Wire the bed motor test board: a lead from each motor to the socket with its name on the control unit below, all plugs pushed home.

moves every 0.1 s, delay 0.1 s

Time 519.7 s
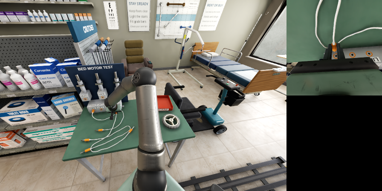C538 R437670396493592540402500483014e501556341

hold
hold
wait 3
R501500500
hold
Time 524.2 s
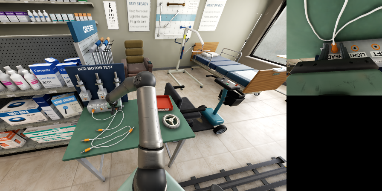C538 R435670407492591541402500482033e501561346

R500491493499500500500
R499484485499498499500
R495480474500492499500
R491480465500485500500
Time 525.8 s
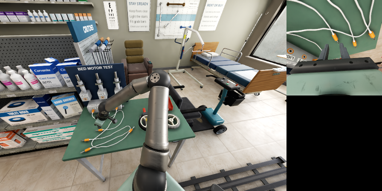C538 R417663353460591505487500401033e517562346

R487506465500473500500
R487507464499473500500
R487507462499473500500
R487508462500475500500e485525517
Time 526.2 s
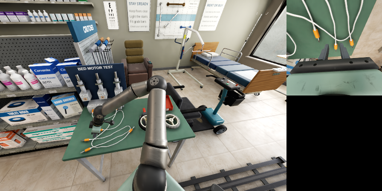C538 R411666336461591488529500404033e514572354

R486510460500480500500
R487511463500487500500
R490510474
R494507485
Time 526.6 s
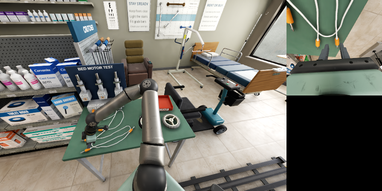C538 R406671321464591481548500412033e504576357

R498504494499500500500
hold
hold
hold
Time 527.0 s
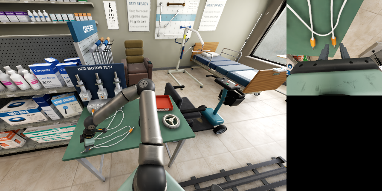C538 R405672320464591480548500412033e502577356

hold
R500508500
R500516500e495508504
R500517500500499500500
R501513500
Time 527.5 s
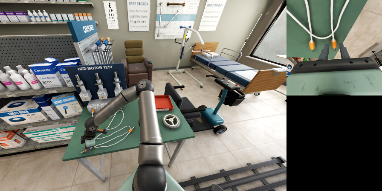C538 R405677320464591480549500413033e501579358

R501507500
R500502500
hold
R500500500500500500467
hold
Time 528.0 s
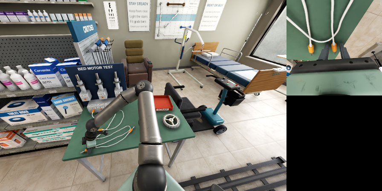C538 R405679320465591480549500413033e500580358

hold
hold
hold
hold
R500491504500501500500
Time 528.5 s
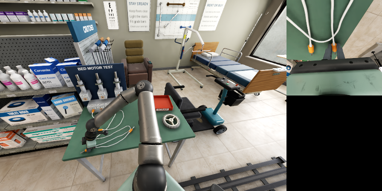C538 R405679320464591480549500413014e500580358

R499483510500502500500
R499480522500509500500
R499483534500518500500
R499487536500525500500e507478488
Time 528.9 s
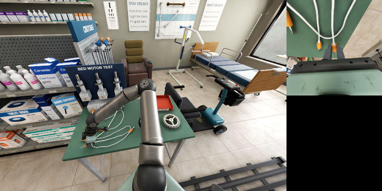C538 R405671329462591485536500407014e505575355

R499492533500528500500e499475485
R498496531501529500500e492473482
R499497531501529500500e488474480
R500497531500529500500
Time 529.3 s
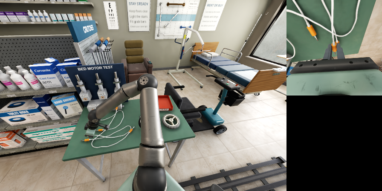C538 R404669343459591503493500400014e503564348

R500498532500529500500
R500499531500529500500
R500499531500529500500e483490489
R500499531500529500500e483495493
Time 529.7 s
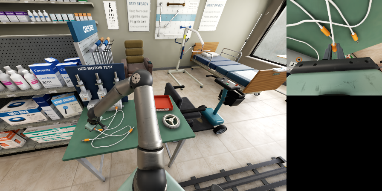C538 R404668357464591520451499413014e495557342

R500500531500529500500e482498495
R500500529501528500500e482501497
R500501529501529499500
R500502530500529500500
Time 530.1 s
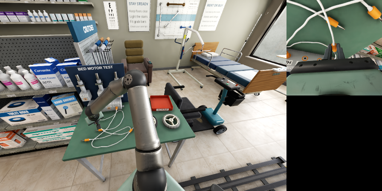C538 R404668371477591533418500443014e487558340

R500502530500528500500
R499503534500526500500
R497504537500522500500e486519512
R497505531500513500500
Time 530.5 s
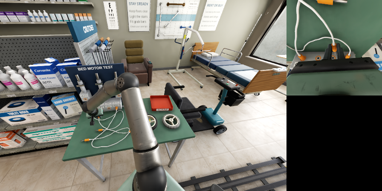C538 R404670386491592539402500478014e480564344

R497504522
R498501511
R500500504
hold
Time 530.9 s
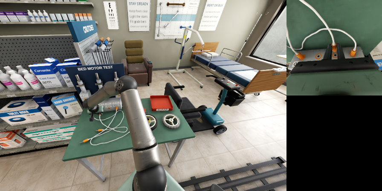C538 R403671392493591540402500482014e479567346

hold
R500500502500501500500
R499500504
R499500505
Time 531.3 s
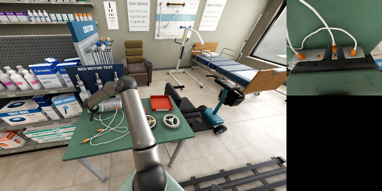C538 R403671393493591540401500483014e479568346

R499500505
R499500506
R499501507
R499500509
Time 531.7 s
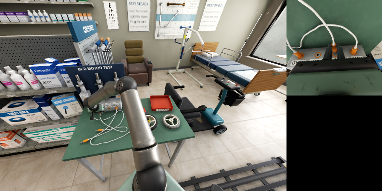C538 R402671395493591540402500483014e479569347

R500500510501500500500
R500500511
R500499513502501500500
R500500515
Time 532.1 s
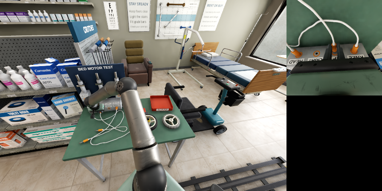C538 R402671398493591540402500482014e479570348

R501499516503500500500
R500500519
R500500522504501501500
R500500522
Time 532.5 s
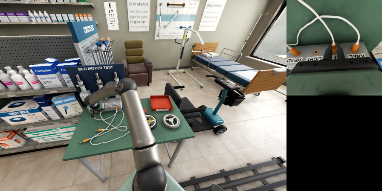C538 R401671401493591540402500482014e478572349

R501499520504501501500
R502499518
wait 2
R501499511503501500500e501502501
R501500505501501500500
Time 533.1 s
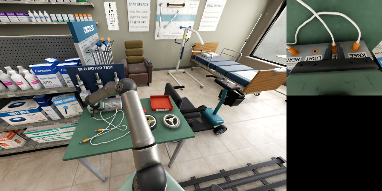C538 R401671402492591540402500482014e479572350

R501500501
R501500499500501499500
R501500498
hold
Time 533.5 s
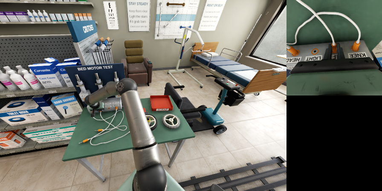C538 R401671401493591540402500482014e478572349

hold
hold
hold
R500500500500500500500
hold
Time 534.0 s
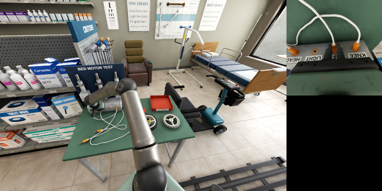C538 R401671401493591540401500483014e478572349

hold
hold
R500500499500500500514
hold
hold
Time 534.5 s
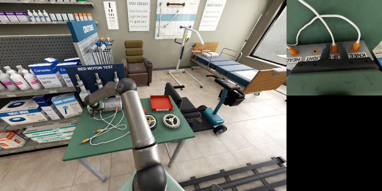C538 R401671401493591540401500483028e478572349

hold
R500497499
R501490494499499500500
R503483488499494500500
R503480482498485499500
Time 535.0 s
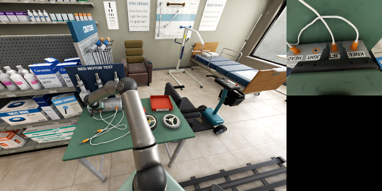C538 R402667398491592539402500479028e481569347

R503482478497478499500
R503488478497474499500e527493502
R504493478497472498493e527499505
R504497478497472498500e525502507
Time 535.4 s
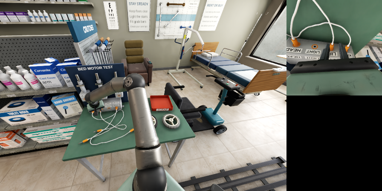C538 R403661389481593530417501444021e491565347

R504500477497473498500e523505508
R505503477497473498500
R505504478498472497500
R506505478498472497500
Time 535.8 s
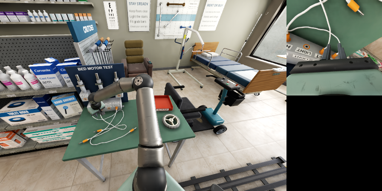C538 R405661379474595517447501415021e500567351

R506507478498472497500e516516511
R506508479499472497500e514517511
R506508479499472497500e510516510
R507508478499472496500e508515509
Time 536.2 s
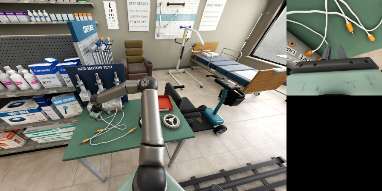C538 R408664369474597504487500401021e506574355

R508509478500473496500e506514508
R508511475500475497500
R508513476500480498500
R506514481500489499500
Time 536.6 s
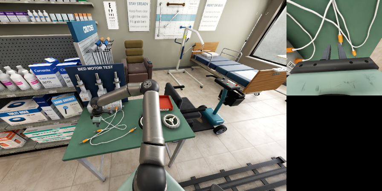C538 R412669359479598495524500403021e508579358

R504511488500496499500
R502505494
hold
hold
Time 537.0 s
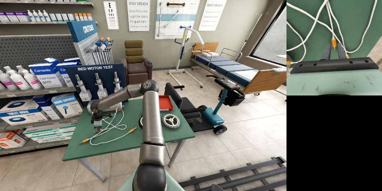C538 R413672355480598494528500404021e508579358

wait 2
R499508500
R499516501
R500516501
R501512500
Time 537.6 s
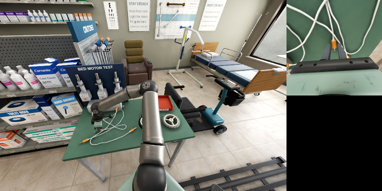C538 R412677356480598494528500404021e506581359

Re501506503
R500502500
hold
R500501500500500500479
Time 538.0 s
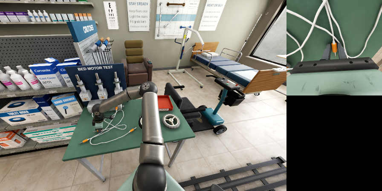C538 R413679355480598494528500404021e506583360

hold
hold
hold
hold
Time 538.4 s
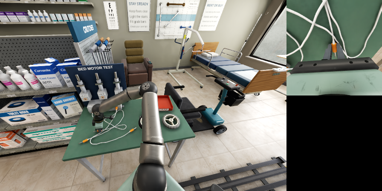C538 R413679355480598494528500404014e506583360

hold
R499501500500500500510
R499501500500500500505
R500501500
hold
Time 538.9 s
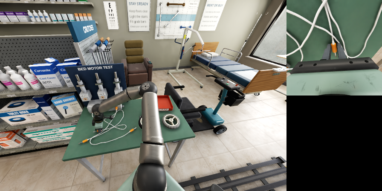C538 R412679355480598494528500404019e506583360

R500501500500500503500
R500500500499500507500
R500500501497500509500
R500500501497500510500
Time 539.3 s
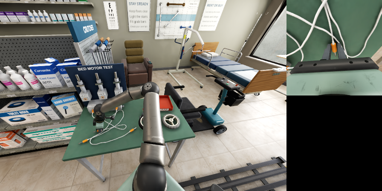C538 R413679355472596492528500404019e511585360

R500500500498500508500
hold
hold
hold
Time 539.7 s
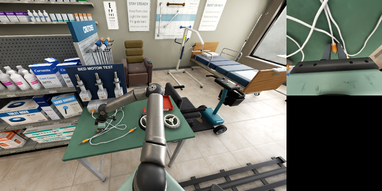C538 R413678355466593490528500404019e515587361

R500501500500500501481
hold
hold
hold
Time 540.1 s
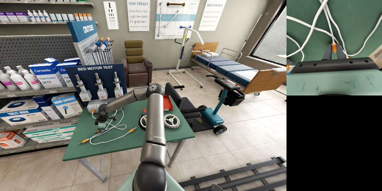C538 R413678355465593490528500404014e516587361

hold
hold
R500492503500501499500
R499483506500503499500
R498475513500510500500
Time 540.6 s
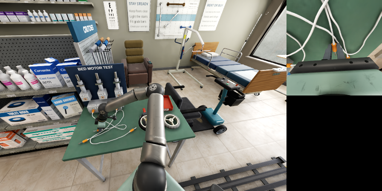C538 R413675357465593490526500403014e516585360

R498471520500519499500e501477489
R498474522500525499500e496473486
R498480521501527499500e491471484
R499483521500528499500e488472484
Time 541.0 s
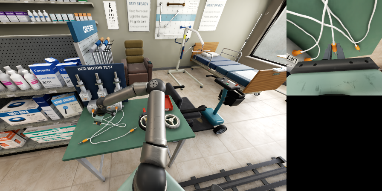C538 R412664366465594503491500400014e515573354

R499483521500528499500e486474485
R499484521500528498500e484477485
R499484521500529498500e483480486
R500485522500529499500e483483487
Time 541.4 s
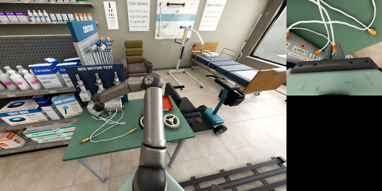C538 R411657375472595516450500413014e508563348

R500485523500528499500
R499485522499528499500
R499485521499529499500
R500486521499528500500
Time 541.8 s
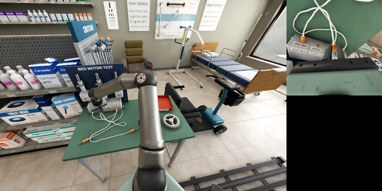C538 R411650385482595525418500443014e500558343

R500486523499528500500e483500497
R500486527499526499500e483505502
R498486529500522499500e483507504
R497490525500514500500
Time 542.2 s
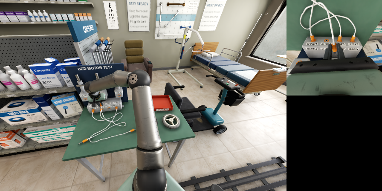C538 R411644396494596529402500479014e492559343

R498495519
R499498511
R500499504
hold
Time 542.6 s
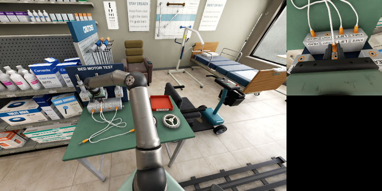C538 R410642401495596529401500483014e491561345

hold
R500500502
R499500504
R499500505499501500500
R499500505
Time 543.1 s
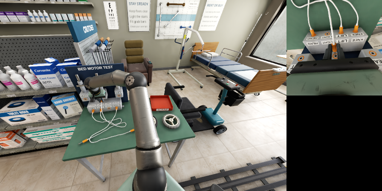C538 R410642403495596529401500483014e490562345

R498500506500500500500
R498500508
R499500509
R499500509501500500500
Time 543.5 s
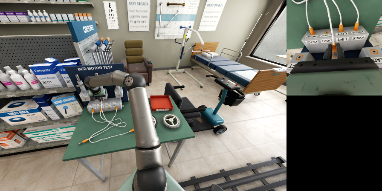C538 R409642406495596529401500483014e489564347

R499499510
R499500513502500500500
R500500515503500501500
R500499515
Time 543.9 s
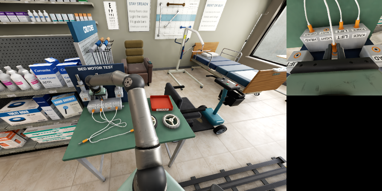C538 R409642409495596528401500483014e487566348

R500499519
R499500521504500501500
R500500521505500501500
R501499518505501501500
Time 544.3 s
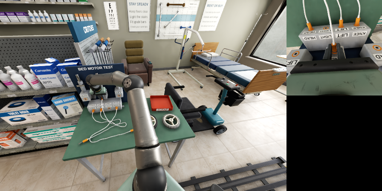C538 R408642412495596528402500483014e486568349

R501499517
hold
hold
R501499511503501500500
R500500505502501500500
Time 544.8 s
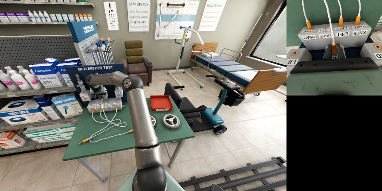C538 R408642412495596528401500483014e486568349

R500500501501501500500
R500500499500501500500
R501500498e502501501
hold
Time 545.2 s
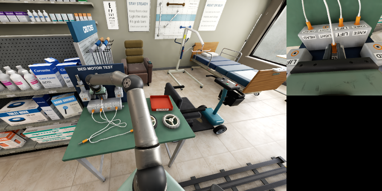C538 R408642411495596529401500483014e487567348

hold
hold
R500500499500500500500
hold
hold
hold
R500500500
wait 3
R500500500500500500519
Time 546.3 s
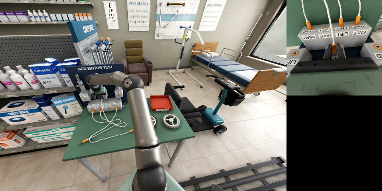C538 R408642411495596529401500483014e487568348

hold
hold
hold
R500498499
R503492494499500500500
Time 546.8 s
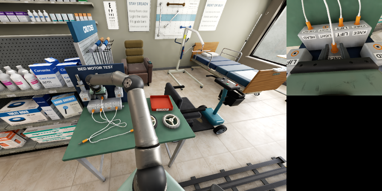C538 R408642411495596529401500483033e487567348

R507486487499501500500
R518485478500505500500
R528490471501510500500
R535499467502517500500e520469474
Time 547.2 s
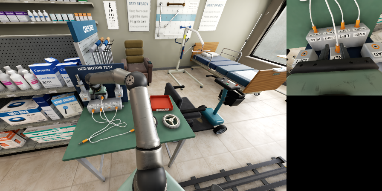C538 R416637402497596529400500491033e493557341

R538508467502522500500e515473474
R539515469502525499500e509476474
R539517470502526499500e504480476
R538520472502526499500
